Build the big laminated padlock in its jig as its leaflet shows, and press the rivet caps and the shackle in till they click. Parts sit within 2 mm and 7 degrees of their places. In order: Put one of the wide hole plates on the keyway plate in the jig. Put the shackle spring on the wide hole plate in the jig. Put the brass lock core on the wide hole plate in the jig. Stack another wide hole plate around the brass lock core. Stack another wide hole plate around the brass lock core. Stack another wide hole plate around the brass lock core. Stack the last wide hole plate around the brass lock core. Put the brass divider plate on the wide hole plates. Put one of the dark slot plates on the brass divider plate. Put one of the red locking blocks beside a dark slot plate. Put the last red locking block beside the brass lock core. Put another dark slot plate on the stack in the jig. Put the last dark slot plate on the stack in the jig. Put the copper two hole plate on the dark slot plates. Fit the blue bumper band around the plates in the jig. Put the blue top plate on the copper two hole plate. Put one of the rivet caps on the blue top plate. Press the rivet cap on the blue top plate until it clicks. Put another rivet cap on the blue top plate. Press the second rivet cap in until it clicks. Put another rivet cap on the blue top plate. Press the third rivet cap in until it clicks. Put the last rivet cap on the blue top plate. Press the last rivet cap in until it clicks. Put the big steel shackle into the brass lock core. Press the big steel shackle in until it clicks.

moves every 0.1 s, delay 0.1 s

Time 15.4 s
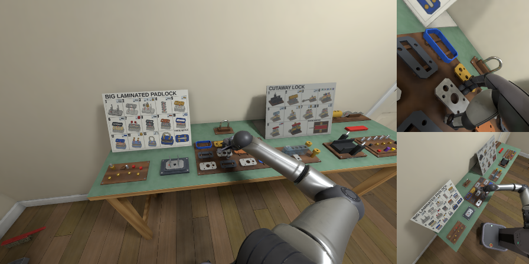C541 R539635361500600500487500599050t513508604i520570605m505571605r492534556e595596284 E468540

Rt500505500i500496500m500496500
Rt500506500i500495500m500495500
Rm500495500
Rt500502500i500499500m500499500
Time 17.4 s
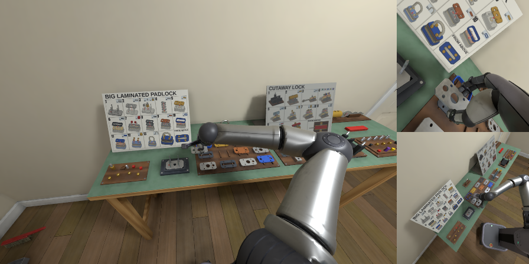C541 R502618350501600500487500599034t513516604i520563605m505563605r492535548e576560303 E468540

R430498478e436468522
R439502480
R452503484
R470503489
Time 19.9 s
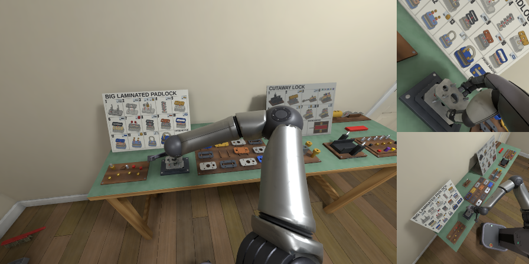C541 R478626342497600498487501599034t513516604i520563605m505563605r492536547e553553311 E468540

R500507499
R500507499
R499507499
R499507500
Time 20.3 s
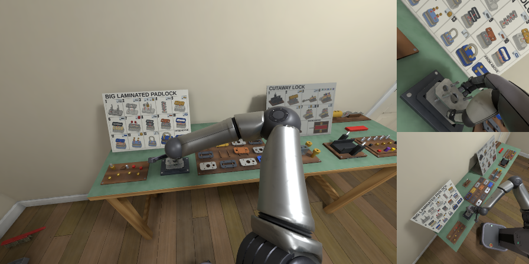C541 R479628342497600498487501599034t513516604i520563605m505563605r492536547e553554311 E468540

R499506500
R499506499
R500507499
R500507499t501523494m500489497
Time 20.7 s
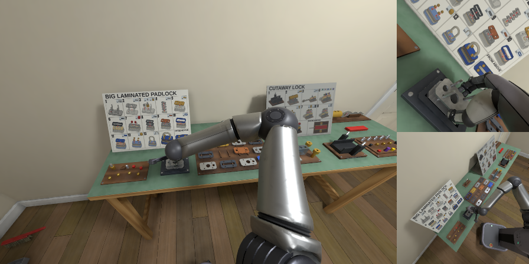C541 R478631342497600498487501599034t513516604i520563605m505563605r492536547e552555312 E468540

R500505499
R499503499
hold
hold
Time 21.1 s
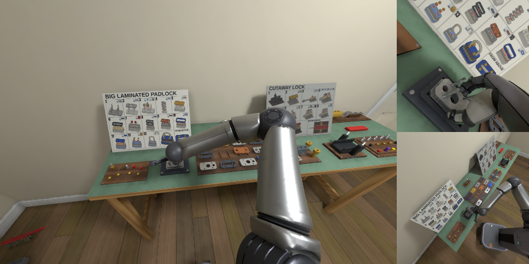C541 R478632342497600499487501599034t512516604i520563605m506564605r492536547e551555312 E468540

hold
Rt501518496i500492499m499492498
Rt500506499i500497499m500497499
Rt500499500i500501500m500501500
Rt500498500i500502500m500502500
Rt500497500i500503500m500503500
Rt500496500i500504500m500504500
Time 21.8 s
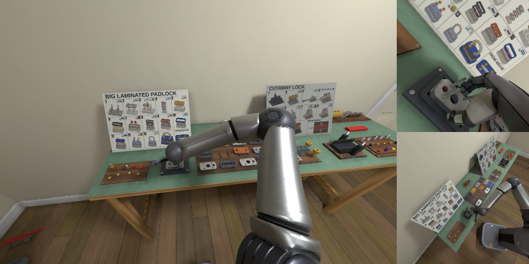C541 R478632342497600498487501599039t512514605i520565605m506566605r492536547e551555312 E468540

Rt500495500i500504500r500499504
hold
Rr500500505
Rr500499505
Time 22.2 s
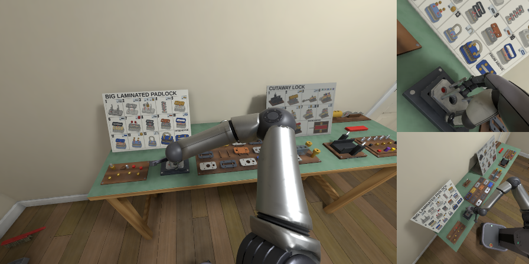C541 R478632342497600498487501599047t512509605i520569605m506569605r492535550e551555312 E468540

hold
Rr500499503
R500497499
R500487499e505497497
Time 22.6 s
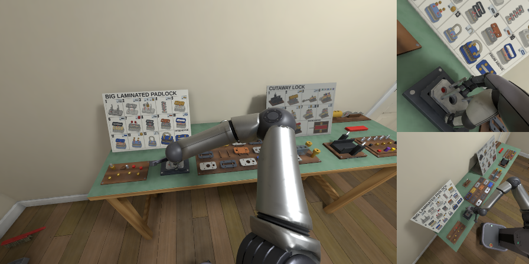C541 R478632342496600498487501599047t512509605i520569605m506569605r492534555e551555312 E468540

R498474499500499500500t500504500i500496500m500496500e507493495
R488462499501497500500t500512500i500488500m500488500e500488494
R475459498501493499500i500488500e489485495
R456469497501485499500t500511500i500488500m500489500e474488500
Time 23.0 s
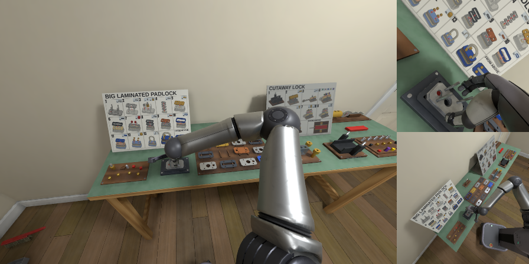C541 R477624342496600499485501599035t512515605i520563605m506562605r492534555e552552311 E468540

R441484496501477499500t501504500i500495500
R431498496501469499500t500504500i500496500
R427506496501464499500
R425509495501461499500t501509498i499495499m499496499r500500499
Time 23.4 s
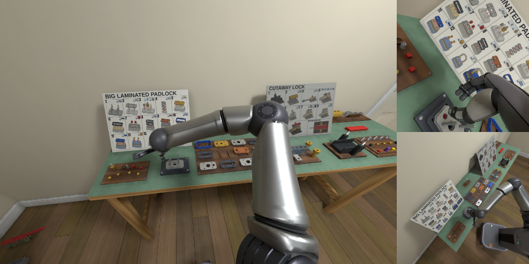C541 R456620341499600499457501590019t512523605i520554605m506554605r492534555e539551312 E468540

R425511495502460500500t500503499i500498499m500498499r500499500e451521507
R426511496502462500500t500501500i500501500m500501500r500500501e450525505
R430511496501466500500m500502501r500500501e450530503
R440510497501475500500t500498501e454526499
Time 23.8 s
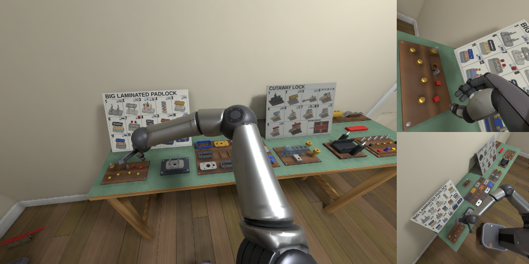C541 R436623339501600500427501568014t513526604i520553605m505553605r492534556e523557313 E468540

R452508497501484501500e462522497
R469505497501491501500
hold
hold
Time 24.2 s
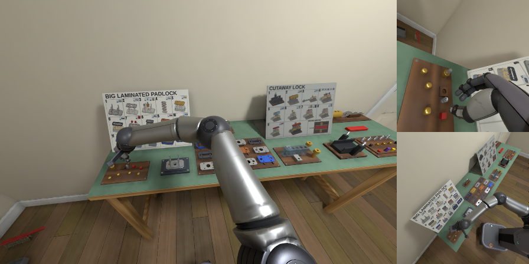C541 R422625338501600500416501554017t513525605i520554605m505554606r492534556e513563312 E468540

hold
hold
hold
R500509499
R500518498
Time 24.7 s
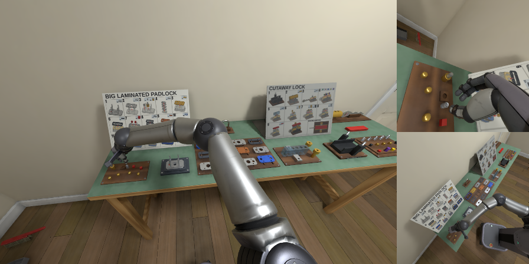C541 R421625338500600500415500553017t513525605i520554605m505554606r492534556e513563312 E468540

R500524498
R500524498
R500517498
hold
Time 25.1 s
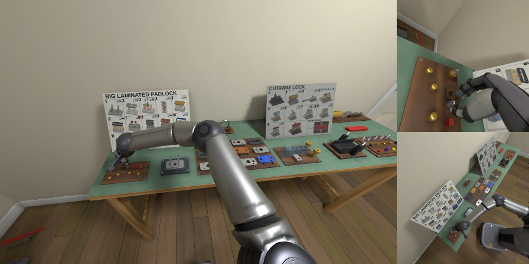C541 R421633338500600500415500553017t513525605i520554605m505554606r492534556e511566313 E468540

hold
hold
hold
Rt500506500i500495500m500494500
hold
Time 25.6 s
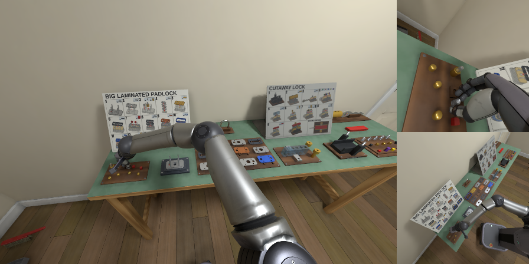C541 R421634338500600500415500553016t513525605i520554605m505554606r492534556e511566313 E468540

Rt500506500i500495500m500494500
Rt500506500i500500499m500494500
Rt500505500m500494500
Rt500502499i500498500m500498499
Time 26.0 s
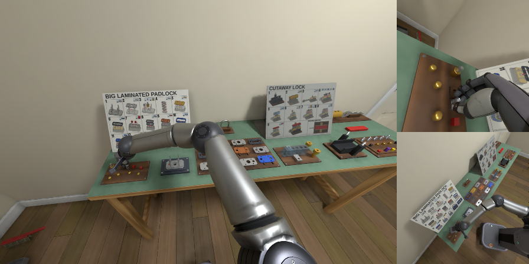C541 R421634338500600500415500553005t513531605i520551605m505547606r492534556e511566313 E468540

Rt500505498i499496500m500498498r500500498
Ri499494499
Rt500505498r500500497
Rt501505498i499494498m500499499
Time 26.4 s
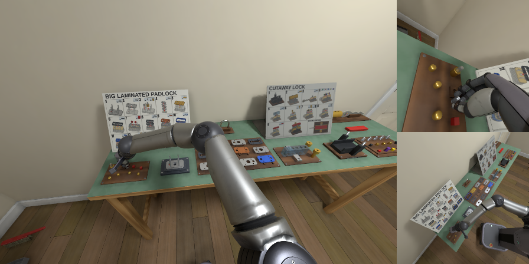C541 R421634338500600500415500553003t513532604i520550606m505545605r492534554e511566313 E468540

R500493499t501506498r500500498
R500481499m500499500r500500498
R508468499500497500500r500500498e515488502
R521461499500490500500e532487506
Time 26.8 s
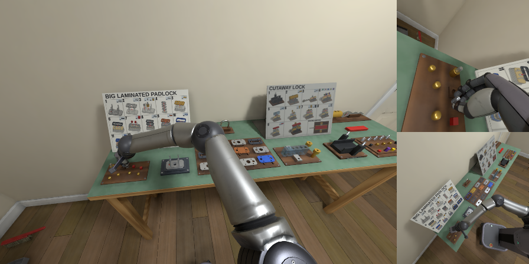C541 R421631338500600500415500553002t512532604i520550605m505545605r492534552e512564313 E468540

R536462500500484500500e548491510
R548469501500479501500i499494498r500501498
R553476501500476500500t501507498
R554482501500475500500t502508498i499493498
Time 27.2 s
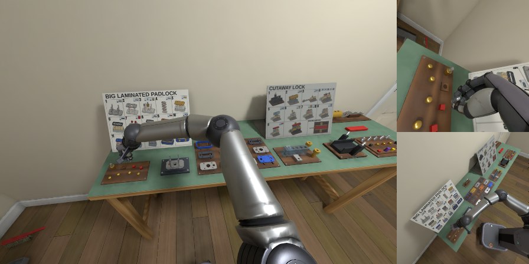C541 R432621339500600500408500538002t512532604i520550605m505545605r492534550e528562316 E468540

R554486501500474500500r500501498
R555489501500474500500i498493498
R557494501500474500500
R560498501500475500500e550519495
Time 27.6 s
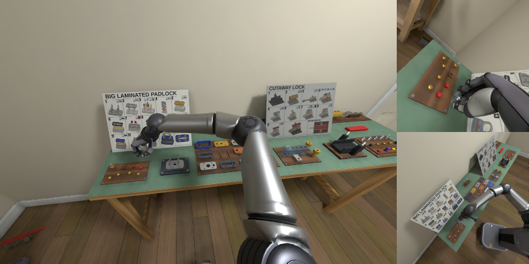C541 R452616340500600501400500508002t513533604i520550606m505545605r492536548e545566317 E468540

R558502500500479500500e546519493
R550503500500484500500e539516492
R537503500
R521502500500495499500
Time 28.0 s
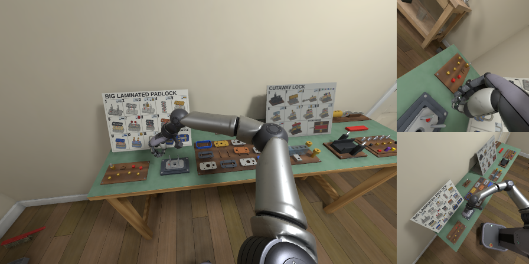C541 R468617341499600501401499489002t513533604i520550606m505545605r492536548e558571315 E468540

R509501499t502505498i499494498m500501500
hold
Rr500500501
Rm500499500
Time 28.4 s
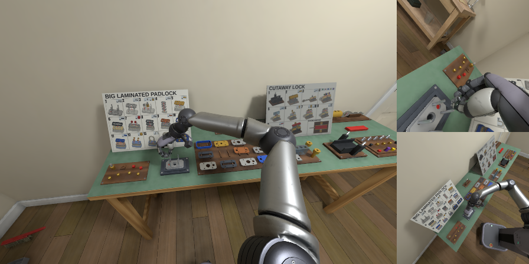C541 R470617341500600501401500487002t513532604i520550606m505545605r492536548e560571314 E468540

hold
R500500499499500502500
R501500500499500505500
R502500500498500508500
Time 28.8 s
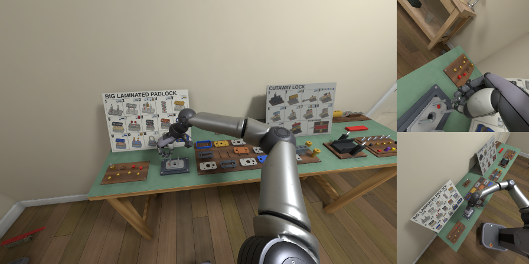C541 R470617341499600500401499487002t513532604i520550606m505545605r492536548e561572314 E468540

R502500500498500510500
R502501500498500509500
R501504500
R500505500
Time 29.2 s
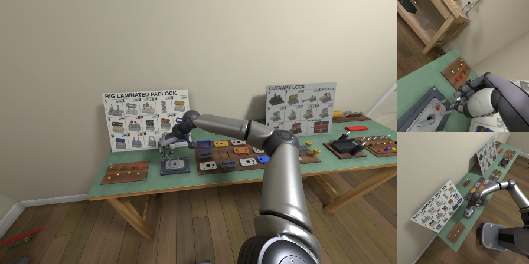C541 R471618341489599498401489487002t513532604i520550606m505545605r492536548e564574313 E468540

R500506499
R500507499
R500507499
R500507499
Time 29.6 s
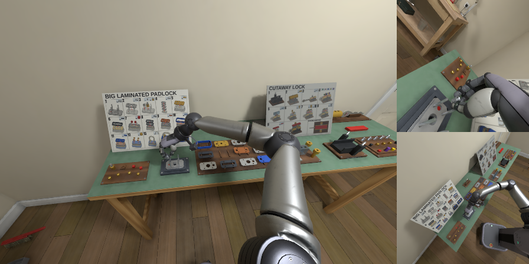C541 R471620341488599497402488487002t513532604i520550606m505545605r492536548e564575313 E468540

R499507499
R499507499
R499507499
R500507499
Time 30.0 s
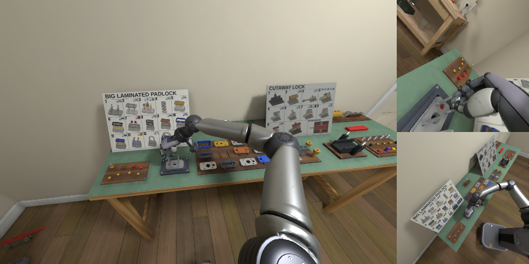C541 R471622341488599497402488487002t513532604i520550606m505545605r492536548e564576313 E468540

R500508499
R500508499
R500508499
R499507499
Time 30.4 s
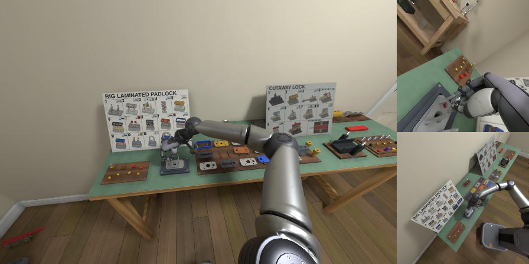C541 R471625341488599497402488487002t513532604i520550606m505545605r492536548e564576314 E468540

R499507499
R499506499
R499507499
R500507499
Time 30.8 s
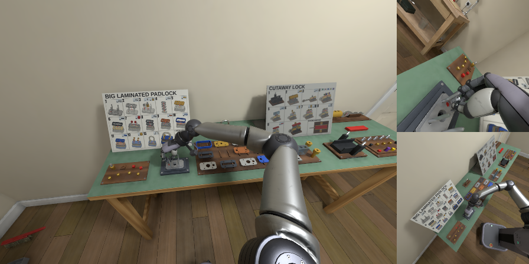C541 R471627341488599497402488487002t513532604i520550606m505545605r492536548e564577314 E468540

R500507499
R500507499
R500507499
R499506499
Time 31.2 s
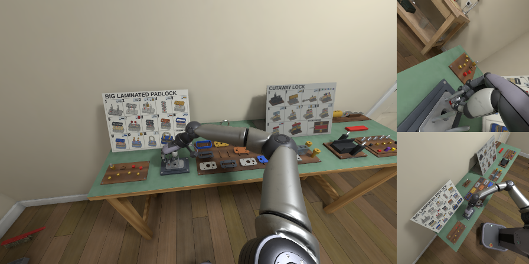C541 R471630341488599497402488487002t513532604i520550606m505545605r492536548e564578314 E468540

hold
hold
hold
hold
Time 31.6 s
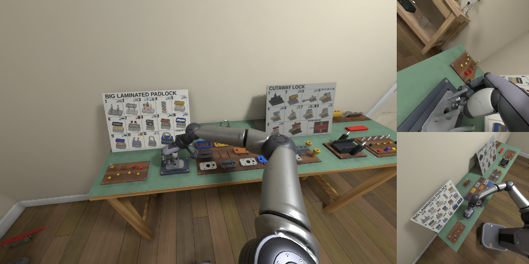C541 R471631341488599497402488487002t513532604i520550606m505545605r492536548e563578314 E468540

Rt501503499i499497499
Rt500499500i500499500
Rt500498500i500502500m500502500
Rt500497500i500503500m500503500
Rt500496500i500504500m500505500
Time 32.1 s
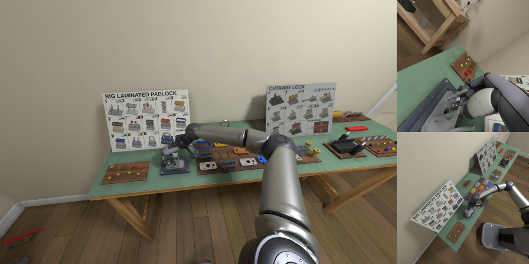C541 R471631341488599497402488487005t513531604i520552606m505546605r492536548e563578314 E468540

Rt500494500i500505500m500508500r500499502
Rt500493500i500502499r500499504
Rt500493500r500499505
Rt500497500r500499504
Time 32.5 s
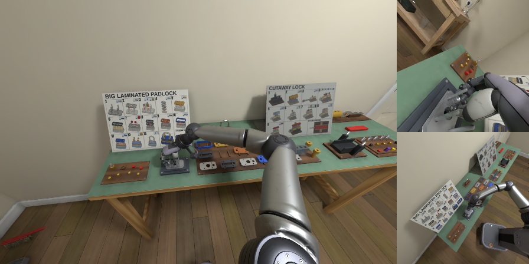C541 R471631341488599497402488487017t513524604i520555605m505553605r492534552e563578314 E468540

Rt500500501i500499500r500499503
R500493499
R500481499
R494469498500501500500r500500501
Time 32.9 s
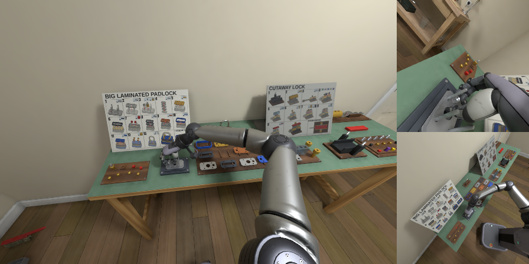C541 R471629341488599497402488487017t513524605i520554605m505554605r492534555e564578314 E468540

R483462498500504499500e490487503
R466466497499510498500t500501499e478485507
R450478497499518497500
R437491496498526497500
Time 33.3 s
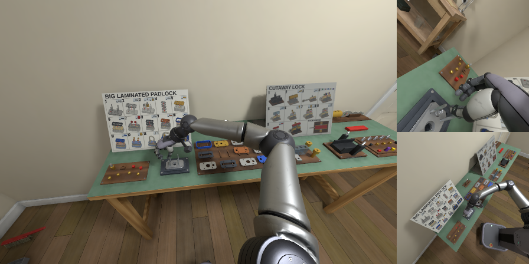C541 R460619340490600498400490499016t513525604i520554605m505554605r492534555e558573315 E468540

R431500495498532496500
R429504494498536496500e431467503
R428506494499539496500e423467496
R428507494500540496500e416475490
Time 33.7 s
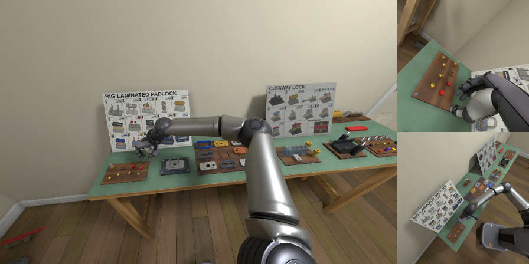C541 R442620339495600498405496532016t513525604i520554605m505554605r492534555e538563317 E468540

R428508495500540496500e410483482
R429508496501538497500e409494476
R430508496502534497500e411506469
R437507495502527498500e421516468
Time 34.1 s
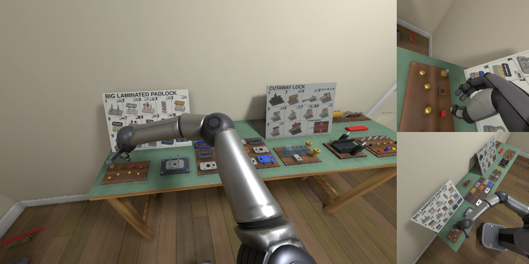C541 R420623338499600499426500567016t513525604i520554605m505554605r492534555e510560310 E468540

R448506495501519498500
R464504495501511499500
R480502496
hold
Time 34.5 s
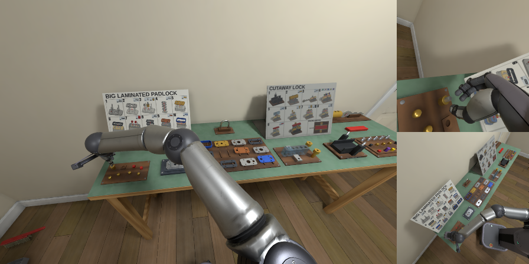C541 R406625336501600500438500579016t513525604i520554605m505554605r492534555e494566302 E468540

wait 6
R501499499
hold
hold
hold
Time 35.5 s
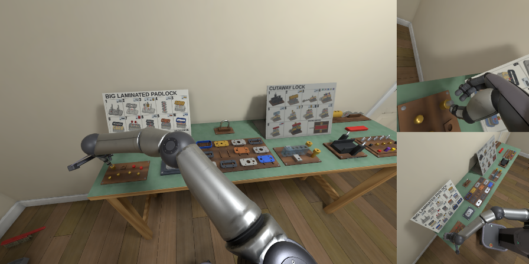C541 R406625336500600500439500579016t513525604i520554605m505554605r492534555e493566301 E468540

R500505499
R500510499
R500515499
R500514499500501501500
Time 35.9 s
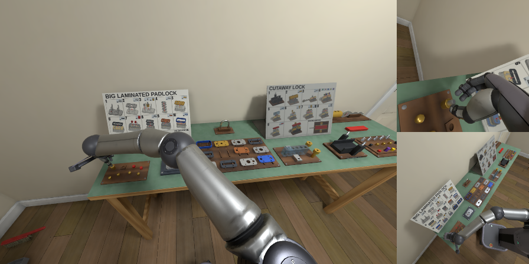C541 R406628336500600500439500579016t513525604i520554605m505554605r492534555e492567301 E468540

R500510499
hold
R500502499500500500500
hold
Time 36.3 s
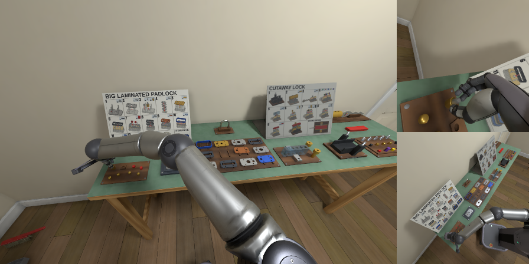C541 R406630336500600500439500579016t513525604i520554605m505554605r492534555e492568302 E468540

Rt500503500i500497500m500496500
Ri500496500
Rt500503500m500495500
Rt500503500i500496500m500495500
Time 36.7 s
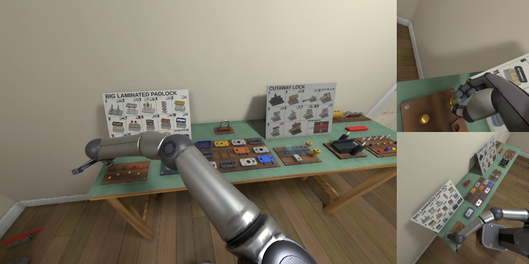C541 R406630336500600500439500579010t513528604i520551605m505550605r492534555e492568302 E468540

Rt500503500i500496500m500495500
Rt500503500i500496500m500495500
Rt500503500i500495500m500495500
Rt500499500i499495500m500501500
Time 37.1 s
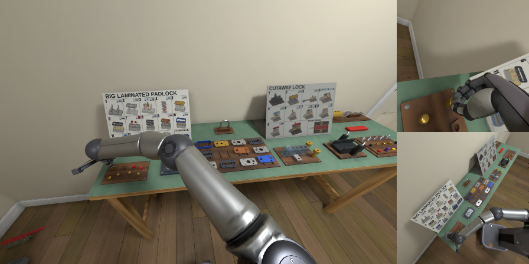C541 R405630336500600500439500579004t513530604i521547605m505545606r492534555e492568301 E468540

Rt500502499i499499499m500499499
Rt500507498i499499499m500497498r500500499
Rt501509498r500500497
Rt501507498i499498499
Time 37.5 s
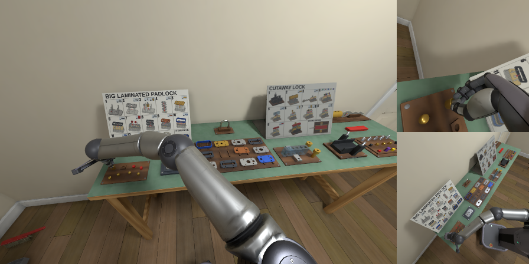C541 R406630336500600500439500579003t513530604i520546605m505545605r492534554e492568301 E468540

R500497499t500506498i499497499
R500486499r500500498
R503474499r500500498
R516465500500504500500
